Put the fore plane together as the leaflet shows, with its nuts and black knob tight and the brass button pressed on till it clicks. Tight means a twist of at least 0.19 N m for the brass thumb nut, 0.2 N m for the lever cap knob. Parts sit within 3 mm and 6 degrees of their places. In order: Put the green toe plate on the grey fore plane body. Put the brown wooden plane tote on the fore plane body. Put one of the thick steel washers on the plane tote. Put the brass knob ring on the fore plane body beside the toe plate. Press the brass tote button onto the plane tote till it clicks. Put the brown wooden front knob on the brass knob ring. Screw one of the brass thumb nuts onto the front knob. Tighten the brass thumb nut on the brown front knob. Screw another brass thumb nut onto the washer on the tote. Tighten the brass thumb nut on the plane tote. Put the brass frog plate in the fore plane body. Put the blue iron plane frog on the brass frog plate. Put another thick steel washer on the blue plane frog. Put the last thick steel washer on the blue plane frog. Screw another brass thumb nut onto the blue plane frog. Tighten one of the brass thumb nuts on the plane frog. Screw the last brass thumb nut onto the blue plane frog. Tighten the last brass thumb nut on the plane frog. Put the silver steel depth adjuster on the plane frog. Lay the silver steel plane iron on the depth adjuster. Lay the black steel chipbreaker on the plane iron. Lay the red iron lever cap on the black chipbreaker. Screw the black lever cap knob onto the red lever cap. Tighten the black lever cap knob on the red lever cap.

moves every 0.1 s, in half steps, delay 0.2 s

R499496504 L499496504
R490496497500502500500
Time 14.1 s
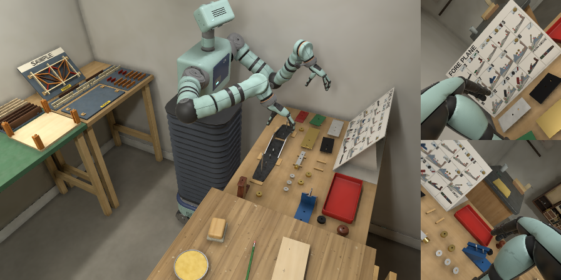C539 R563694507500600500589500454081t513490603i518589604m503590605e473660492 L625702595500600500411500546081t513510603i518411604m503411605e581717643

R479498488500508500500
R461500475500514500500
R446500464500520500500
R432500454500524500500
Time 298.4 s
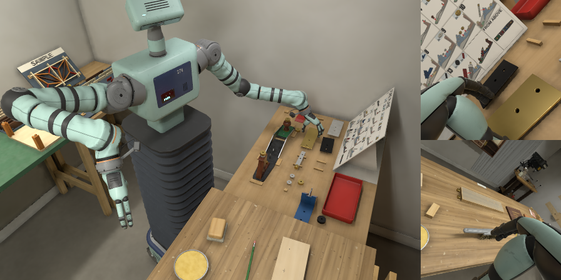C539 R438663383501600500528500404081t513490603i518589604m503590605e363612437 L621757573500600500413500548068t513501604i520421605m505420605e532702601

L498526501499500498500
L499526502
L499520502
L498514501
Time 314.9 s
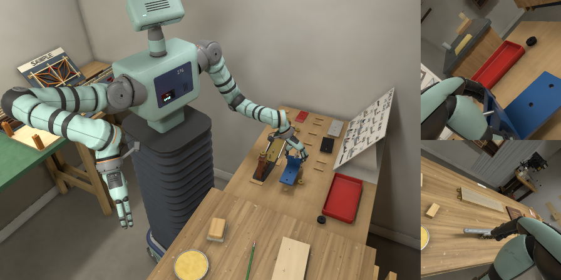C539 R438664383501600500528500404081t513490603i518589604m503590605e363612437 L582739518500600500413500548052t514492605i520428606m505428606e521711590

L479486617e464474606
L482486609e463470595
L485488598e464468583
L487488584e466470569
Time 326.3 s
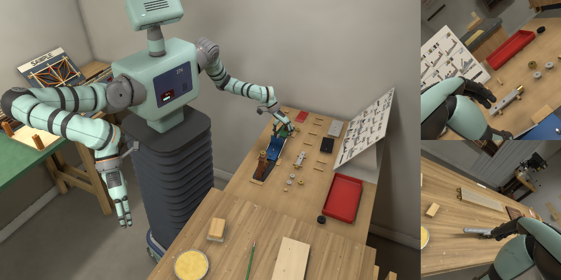C539 R438663384501600500528500404081t513490603i518589604m503590605e363612437 L577735540496599487411503546042t513488605i520433606m506434606e514705614

L513516418t500501500i500501500m500501500
L507526438t500493499i500505499m500503499
L505534460t500499500i500501500m500500499
L502536480t500494499i500504499m500504499
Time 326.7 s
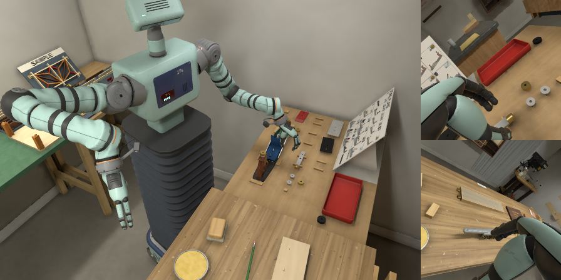C539 R438664383500600500528500404081t513490603i518589604m503590605e363612437 L580738521496599487411502546036t513486605i520437606m506437606e520709598

L501528490t499501500i500499500m500499500
L502516494
L501506498
L499500502t500501500
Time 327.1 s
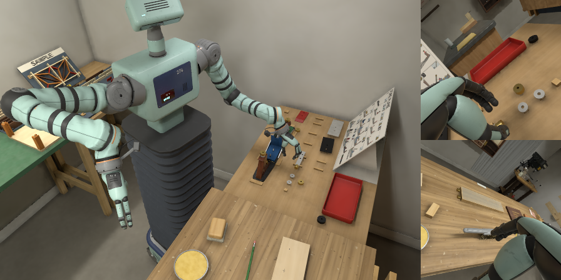C539 R438664383501600500528500404081t513490603i518589604m503590605e363612437 L581745517496599487411503546033t513483604i520438605m506438605e520710594

hold
hold
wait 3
L501498504
hold
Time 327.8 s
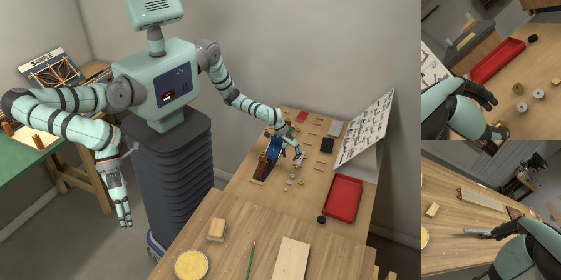C539 R438664383501600500528500404081t513490603i518589604m503590605e363612437 L581745517496599487411503546034t513484604i520438605m506437605e520710594

hold
hold
B499504500
B495516501
B490530501
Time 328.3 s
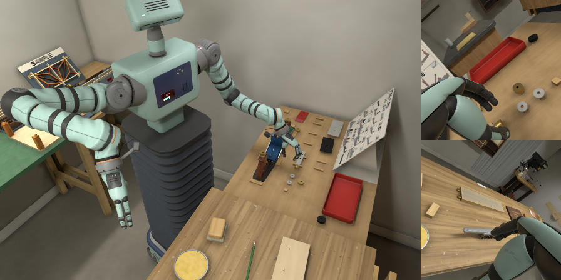C539 R438664383501600500528500404081t513490603i518589604m503590605e364612438 L581745517496599487411503546034t513484604i520438605m506437605e520710595

B488540500
B487543500
B488537501
B493524500
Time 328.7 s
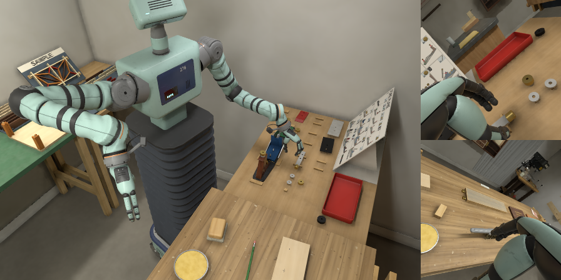C539 R444664396501600500528500404081t513490603i518589604m503590605e371612452 L587745530496599487411503546034t513484604i520438605m506437605e528710611

hold
hold
hold
hold
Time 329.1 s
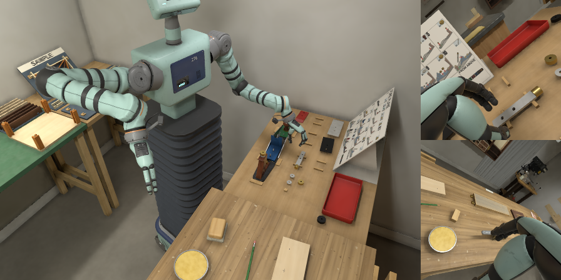C539 R449663405500600500528500404081t513490603i518589604m503590605e374612458 L592746539496599486411503546034t513484604i520438605m506437605e530710615

hold
hold
hold
hold
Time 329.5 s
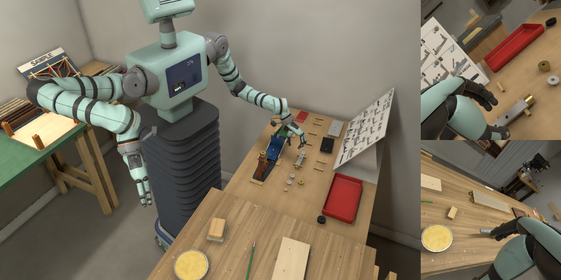C539 R449663404501600500528500404081t513490603i518589604m503590605e374612458 L591745538496599487411503546034t513484604i520438605m506437605e530710616

hold
hold
L494498484502498499500
L491504473502494499500
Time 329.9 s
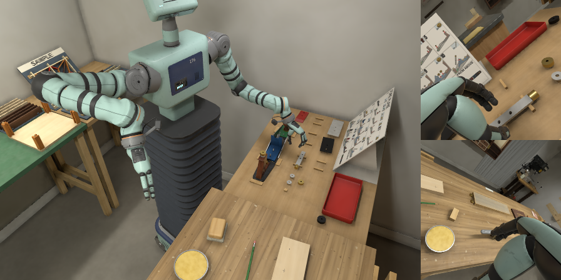C539 R449663405500600500528500404081t513490603i518589604m503590605e374612458 L592746539496599487411503546034t513484604i520438605m506437605e530710616

L488510455504490499500
L484514437507486498500
L478518423509484498500
L475518414511484497500e498500410
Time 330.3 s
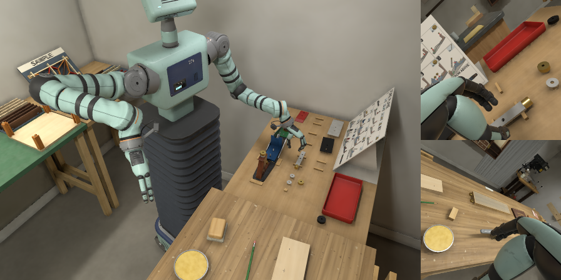C539 R449663404501600500528500404081t513490603i518589604m503590605e374612458 L589748528498600490408502540034t513484604i520438605m506437605e529713604

L475516418511484497500e517490424
L480514432509486498500e526484439
L486514448504490499500e524482451
L491514464502492499500e521484464
